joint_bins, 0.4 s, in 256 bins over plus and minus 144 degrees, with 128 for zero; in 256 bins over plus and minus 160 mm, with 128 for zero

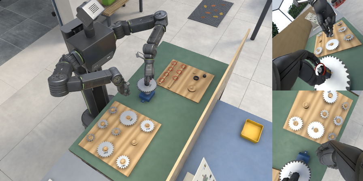R joints 122 41 -116 122 -69 57 -8, 425 -43 198, 14 81 -58, -10 -57 -82, 0, tips 20 61 89, 18 69 105, 2 66 107, -8 27 57, -17 28 51. L joints 106 55 -103 127 83 -51 26, 440 96 177, -1 0 -100, -63 78 1, 36, tips 12 -15 104, 20 -64 105, 5 -64 105, -8 -35 51, -18 -34 47. Torso joints 716. Base. Camera 1067 -626 1259, -45 44 -78, 74 67 -4

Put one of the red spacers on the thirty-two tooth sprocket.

128 128 128 128 128 128 128 0 128 128 128 128 128 128 128 128 128 128 128 128 128 128 128 128 128 128 128 128 128 128 70 128 128 128 128 128 128 128 128 128 128 128 128 128 128 128 128 128 128 128
